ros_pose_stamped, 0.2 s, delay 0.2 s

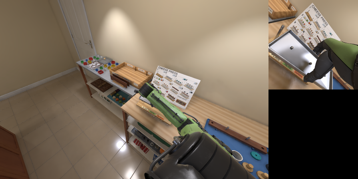R 421 -487 1085, -17 -14 -98, 30 -95 9, 78, tips 16 1 125, 23 93 126, 6 93 125, -10 43 55. Base. Head -38 41. Camera 118 -52 1644, 59 -46 -66, -61 -79 0
pose: {position: {x: 0.4209, y: -0.4867, z: 1.0846}, orientation: {x: 0.983, y: 0.148, z: -0.095, w: 0.058}}
gripper: {position: 0.0778}
thumb: {thumb_x: 0.0161, thumb_y: 0.0005, thumb_z: 0.1248}
index: {index_x: 0.0233, index_y: 0.0933, index_z: 0.1257}
middle: {middle_x: 0.0064, middle_y: 0.0933, middle_z: 0.1255}
ring: {ring_x: -0.0103, ring_y: 0.0431, ring_z: 0.0553}
base: {forward: 0.0000, left: 0.0000, turn_left: 0.000}
head: {pan: -0.661, tilt: 0.721}

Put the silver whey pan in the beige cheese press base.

pose: {position: {x: 0.4148, y: -0.4885, z: 1.0873}, orientation: {x: 0.983, y: 0.148, z: -0.091, w: 0.060}}
gripper: {position: 0.0627}
thumb: {thumb_x: 0.0178, thumb_y: 0.0366, thumb_z: 0.1217}
index: {index_x: 0.0227, index_y: 0.0743, index_z: 0.1258}
middle: {middle_x: 0.0065, middle_y: 0.0767, middle_z: 0.1235}
ring: {ring_x: -0.0103, ring_y: 0.0427, ring_z: 0.0557}
base: {forward: 0.0309, left: 0.0002, turn_left: 0.006}
head: {pan: -0.658, tilt: 0.722}
